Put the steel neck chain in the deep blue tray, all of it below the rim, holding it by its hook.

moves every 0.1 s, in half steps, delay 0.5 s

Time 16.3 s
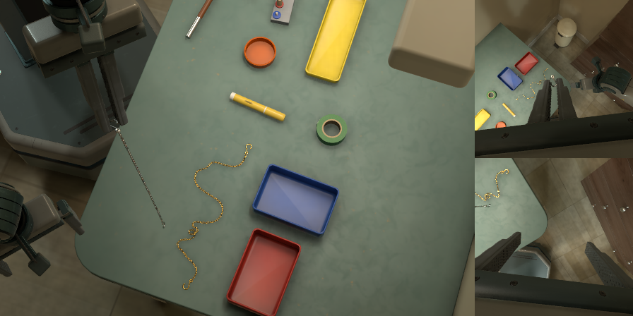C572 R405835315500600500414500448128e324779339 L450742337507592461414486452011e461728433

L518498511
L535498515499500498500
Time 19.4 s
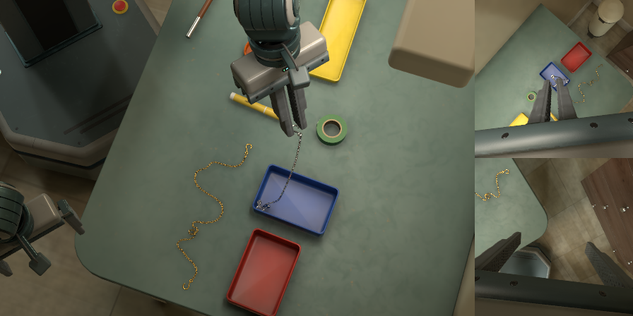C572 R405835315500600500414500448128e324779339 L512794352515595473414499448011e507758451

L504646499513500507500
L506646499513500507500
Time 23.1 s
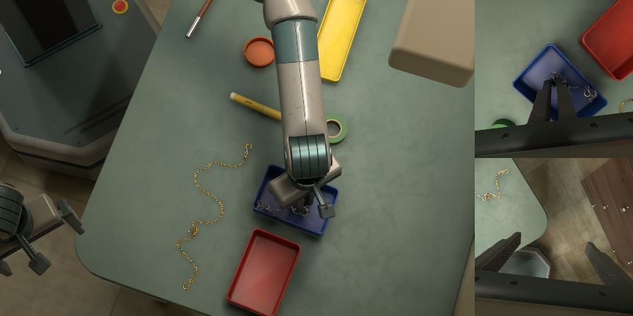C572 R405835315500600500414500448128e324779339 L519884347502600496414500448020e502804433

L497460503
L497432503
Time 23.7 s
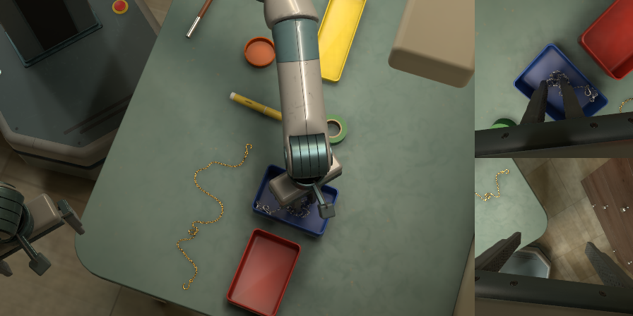C572 R405836315500600500414500448128e324779339 L519882347502600496414500449025e502802434

L499398504
L497424503
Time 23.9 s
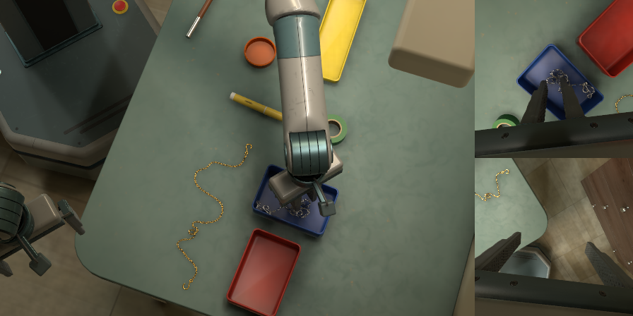C572 R405835315500600500414500448128e324779339 L519875347502600496414500449025e503799434

L499452504
hold
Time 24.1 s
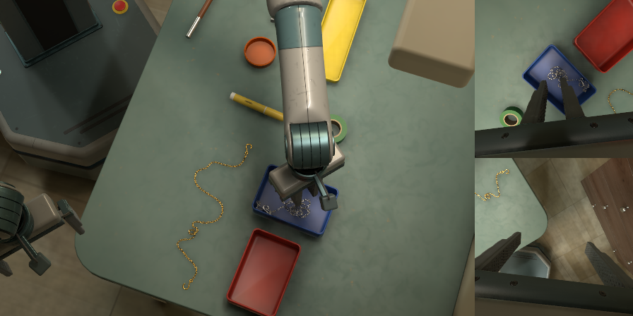C572 R405835315500600500414500448128e324779339 L519864347502600496414500448025e503793435

hold
L497496503
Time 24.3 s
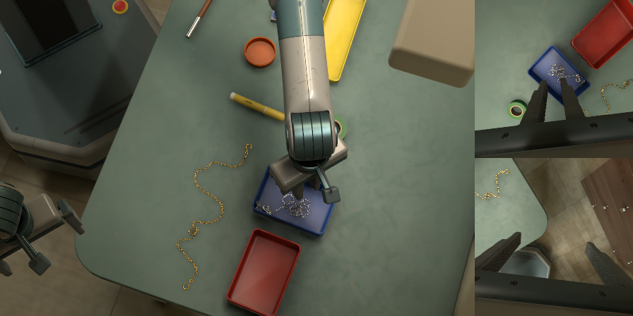C572 R405835315500600500414500448128e324779339 L519855347502600496414500449025e503788435

hold
hold
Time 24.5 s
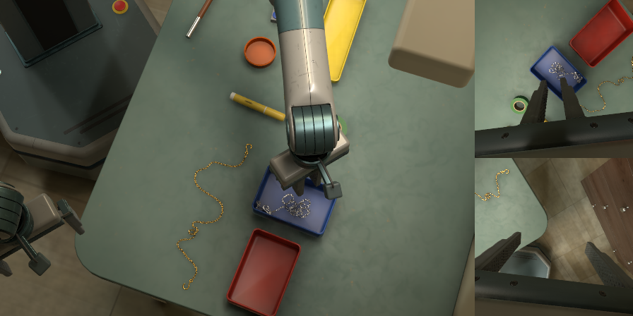C572 R405835315500600500414500448128e324779339 L519850347502600496414500449025e503786435

hold
hold
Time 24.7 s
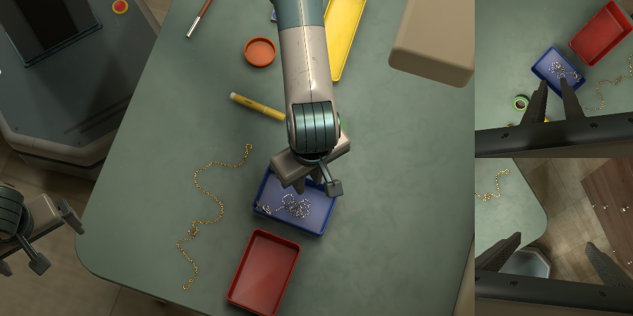C572 R405835315500600500414500448128e324779339 L519849347502600496414500448025e502785434

hold
hold
hold
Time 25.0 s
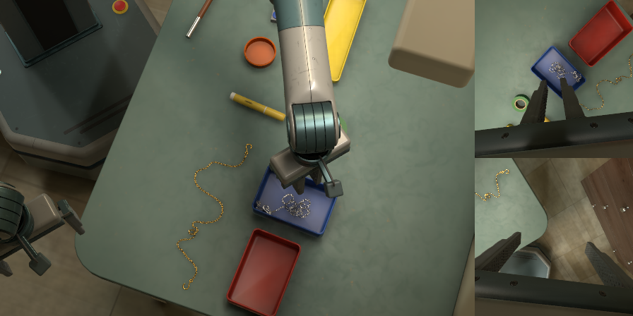C572 R405835315500600500414500448128e324779339 L519849347502600496414500449025e502785434

hold
hold
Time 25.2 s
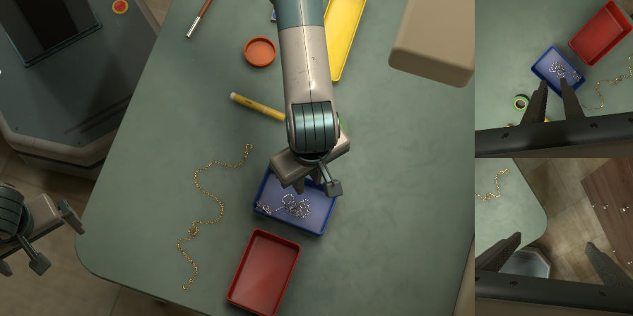C572 R405835315500600500414500448128e324779339 L519849347502600496414500449025e502785434

hold
hold
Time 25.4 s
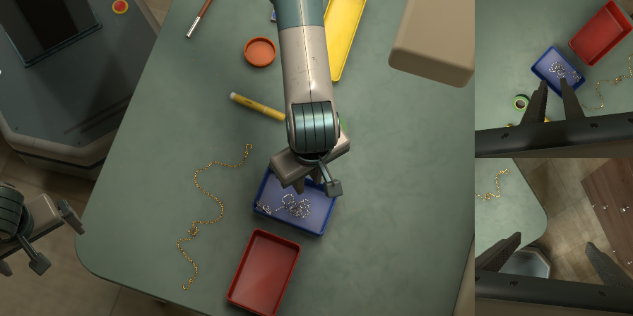C572 R405835315500600500414500448128e324779339 L519849347502600496414500449025e502785434

hold
hold
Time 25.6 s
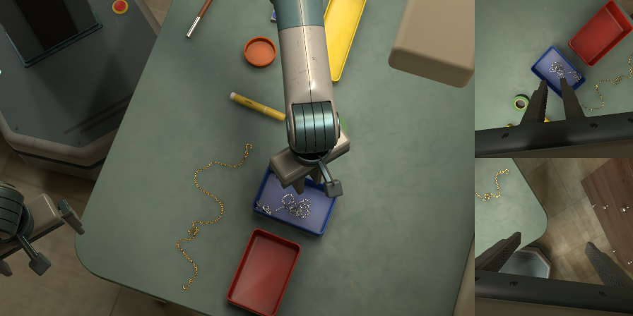C572 R405835315500600500414500448128e324779339 L519849347502600496414500448025e502785434

hold
hold
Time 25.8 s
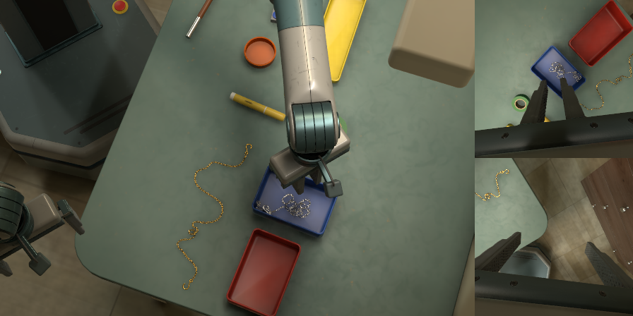C572 R405835315500600500414500448128e324779339 L519849347502600496414500448025e502785434

done
